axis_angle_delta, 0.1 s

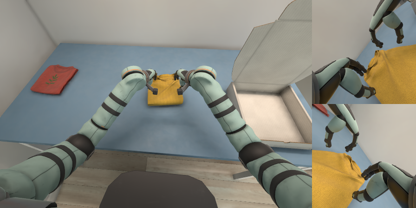R 586 -59 74, 20 9 -98, 89 40 21, 43, tips 13 12 105, 18 67 106, 3 67 106. L 577 70 75, 20 -6 -98, -94 25 -21, 43, tips 13 -11 105, 18 -67 105, 3 -68 105. Base. Head 5 50. Camera 125 6 573, 55 6 -83, 9 -100 -1

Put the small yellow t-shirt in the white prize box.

right position: -2.9 -0.2 -0.6; rotation: -0.04 0.57 0.82 1.8; gripper: 4.4; thumb: 0.0 0.0 0.0; index: 0.0 0.0 0.0; middle: 0.0 0.0 0.0
left position: -3.2 -0.3 -0.6; rotation: 0.33 0.86 0.40 1.3; gripper: 4.3; thumb: 0.0 0.0 0.0; index: 0.0 0.0 0.0; middle: 0.0 0.0 0.0
base: 0.0 0.0 0.0
head: 0.2 0.0
